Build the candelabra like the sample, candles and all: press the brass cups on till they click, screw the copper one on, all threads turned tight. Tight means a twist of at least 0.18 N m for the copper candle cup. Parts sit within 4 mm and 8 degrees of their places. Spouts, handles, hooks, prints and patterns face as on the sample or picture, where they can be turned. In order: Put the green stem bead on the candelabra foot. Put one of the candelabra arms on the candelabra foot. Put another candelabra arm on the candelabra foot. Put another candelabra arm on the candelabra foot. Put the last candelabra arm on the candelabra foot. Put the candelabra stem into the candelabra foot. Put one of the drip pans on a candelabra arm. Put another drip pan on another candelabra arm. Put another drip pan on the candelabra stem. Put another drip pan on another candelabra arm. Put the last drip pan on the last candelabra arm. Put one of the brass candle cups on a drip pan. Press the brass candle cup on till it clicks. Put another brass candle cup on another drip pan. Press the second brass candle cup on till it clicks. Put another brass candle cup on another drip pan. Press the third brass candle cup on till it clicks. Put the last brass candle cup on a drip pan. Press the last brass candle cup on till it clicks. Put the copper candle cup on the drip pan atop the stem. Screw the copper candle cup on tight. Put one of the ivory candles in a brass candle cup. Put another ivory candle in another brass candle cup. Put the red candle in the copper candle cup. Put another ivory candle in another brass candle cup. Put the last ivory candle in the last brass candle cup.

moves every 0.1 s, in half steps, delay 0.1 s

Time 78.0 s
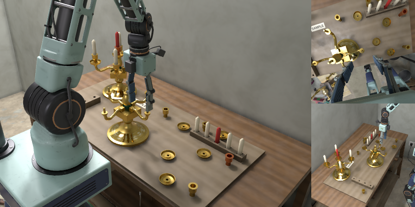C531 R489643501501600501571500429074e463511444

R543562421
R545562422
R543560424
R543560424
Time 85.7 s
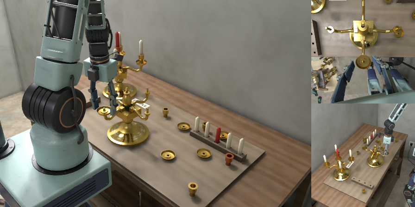C531 R456650508501600503587501451066e458512451

R501476498500500500508
R508464496
R522462495
R552474489
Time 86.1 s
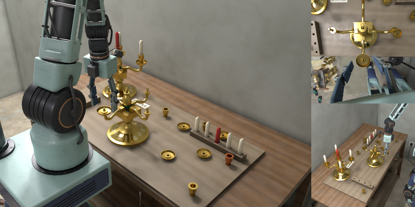C531 R456645508501600503587501451074e456510447

R579492481497500500500
R599500476
R606502474
R607502473
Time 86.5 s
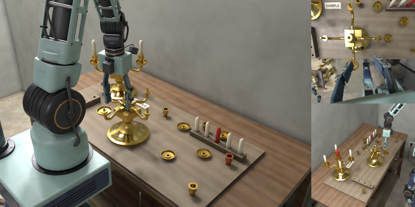C531 R471642504501600502587501451074e459509442

R607502473
R606504474498502499500
R606508474498502499500
R597526478e560522503
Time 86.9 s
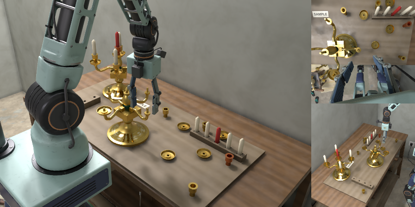C531 R494643498500600502587501450074e467511440

R585548480498500499500
R556576487
R526596494498500499500
R508606499
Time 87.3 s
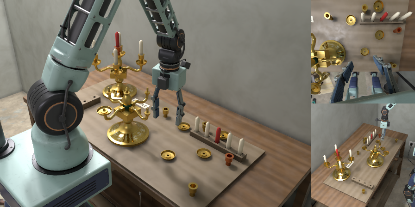C531 R512653493499600501587501450074e481517443

R502606501500500500500
R497592500
R497572500
R497546500
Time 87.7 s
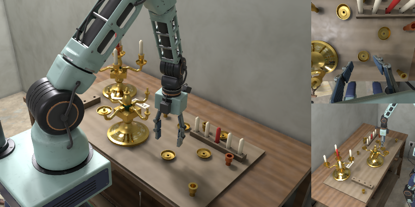C531 R513675493499600500587501450074e492529454

R499524502
R500508500
hold
R498500499
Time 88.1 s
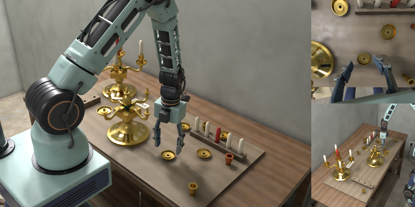C531 R513682493499600501587501450074e494533458

hold
hold
hold
R501518498498500499500
R503536497
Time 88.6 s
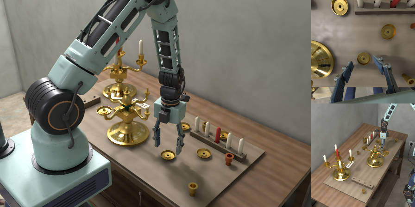C531 R513682493499600501587501450074e494533458

R501536498
R501526498
R500514500500500500500
hold
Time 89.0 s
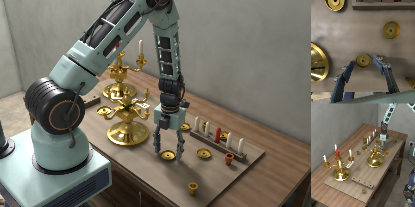C531 R514688492500600500587500450074e496538462

hold
R500498500500500500469
hold
R500500500
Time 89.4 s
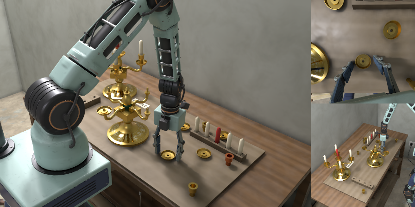C531 R513689492500600500587500450072e496538463

hold
hold
hold
R500498500
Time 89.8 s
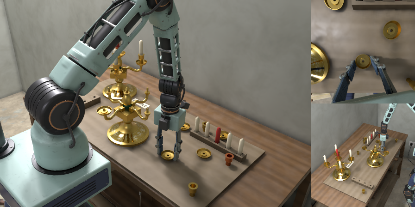C531 R513689492500600500587500450053e496538463

R500482500
R500460500
R500428500
R500404500
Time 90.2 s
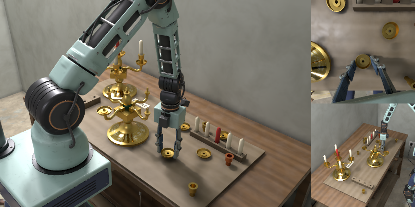C531 R513685492500600500587500450053e495535460

R500390500502500501500
R499386502
R491388508500500503500
R479392519
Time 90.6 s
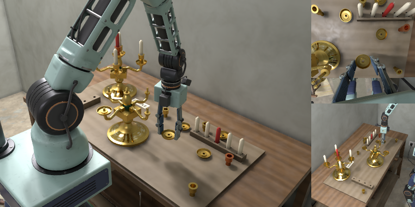C531 R513662492500600501587500450053e486522448

R459406536500500503500
R442422548
R434442554
R434464554
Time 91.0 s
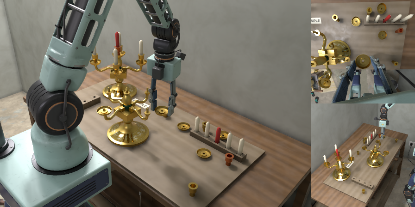C531 R505642499499600501587502450053e473513442

R451498542502500501500
R472526524
R488534511
R496524502502500501500
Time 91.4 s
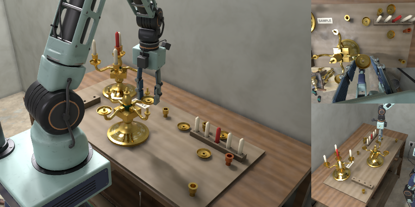C531 R495640508499600501587502450053e470513445

R500510500
hold
R500500500
hold
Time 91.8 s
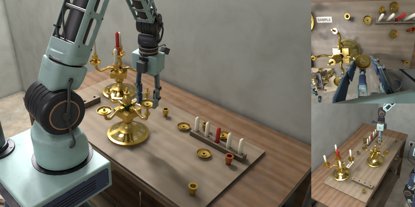C531 R494643508498600502587503450053e472514447

hold
hold
R501506498
R501512496499500502500
R500516497
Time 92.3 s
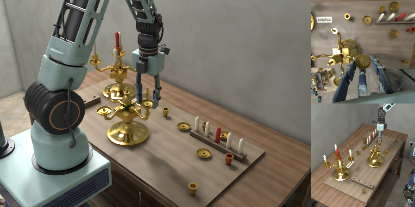C531 R494643508498600502587503450053e472515447

R500514500
R500508500
hold
R500500500
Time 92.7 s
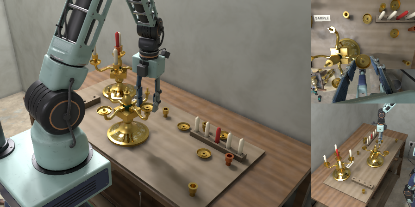C531 R494646508497600501587503450053e473516448

hold
R500502500
R499510502
R499518502e513508506
R500518500
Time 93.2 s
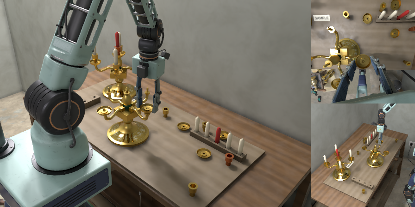C531 R494648508497600501587503450053e474516449

R500512500
hold
R500500500500500500513
hold
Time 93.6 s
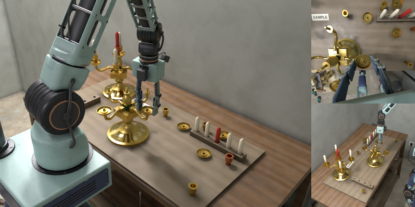C531 R494650508497600501587503450053e476517450

hold
hold
R500498500
R500488500
R501476498
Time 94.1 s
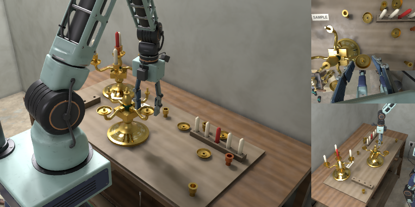C531 R494650508497600501587503450066e476517450

R507462498
R517458496500500500508
R542472491
R567492486498500499500
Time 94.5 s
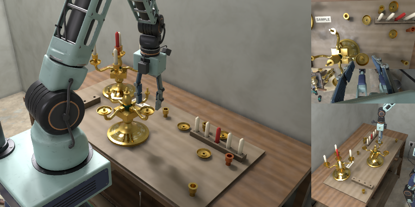C531 R496643507497600502587503450066e473515446

R589510481
R599522479
R602526476
R602528476
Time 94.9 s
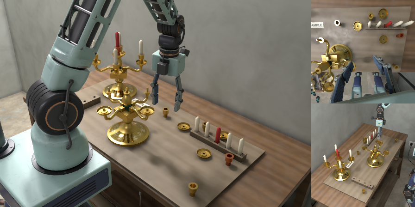C531 R513644503498600501587503450074e480518445

R597538478500500497500
R593550479
R579564483
R568578484
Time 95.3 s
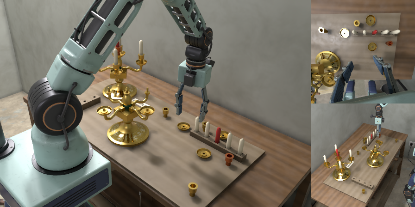C531 R534652498498600501587502450074e493526446

R549590489500500497500
R534596494
R517586499
R506570500
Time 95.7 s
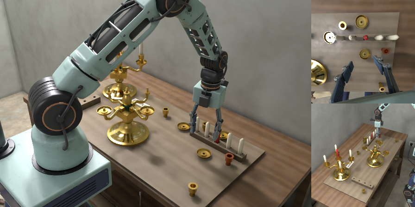C531 R546670495498600500587502450074e505539450

R500544500e514524509
R500522500500500497500e509512502
R500508500e503504500
Re499500502
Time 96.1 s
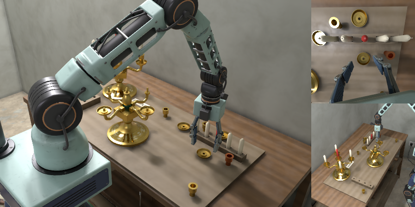C531 R547681495499600500587501450074e509545452

hold
hold
hold
R500518497
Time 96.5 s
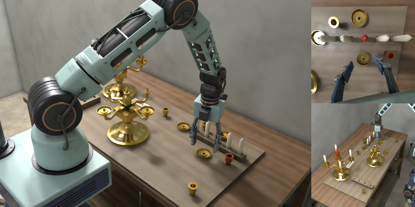C531 R547681495500600500587500450074e509545452

R500536497
R501536498
R500526500
R500514500
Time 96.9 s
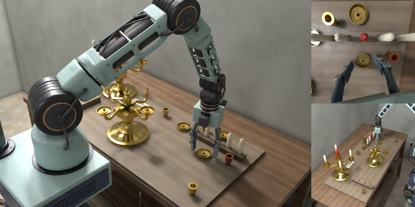C531 R547688495499600500587500450074e511549454

hold
hold
R500498500500500500469
hold
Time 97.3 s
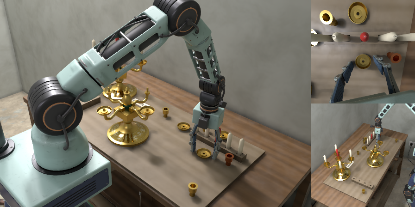C531 R547689495500600500587500450074e511550454

hold
hold
hold
hold
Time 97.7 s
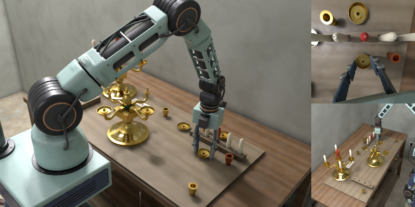C531 R547689495499600500587500450049e511550454

R500498500
R500488500
R500470500500498500500
R496444502500496500500
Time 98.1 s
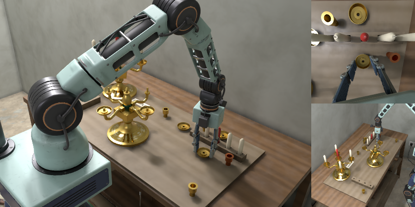C531 R547687495500600500587500450049e511549454

R490420505500494500500
R479404509500492500500
R470398514500492500500
R455404519499494502500
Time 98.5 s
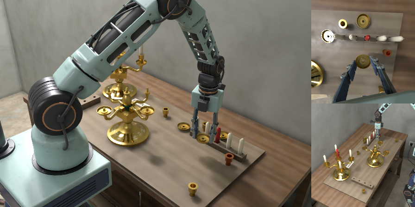C531 R544669496500600501589500454049e505539450

R442414525499494502500
R430424530499492502500
R422434534499492502500
R414446537499492502500
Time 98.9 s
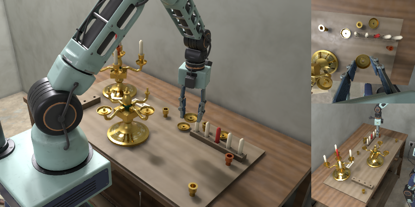C531 R531651502500600500591500459049e493527447

R410456539499492502500
R407460542500492500500
R406462541500494500500
R406464541500494503500
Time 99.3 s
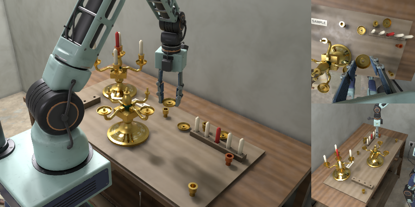C531 R511641511501600500593499464049e481519448

R406466541500492503500
R406466541499492502500
R406466543500494500500
R411466540500494500500
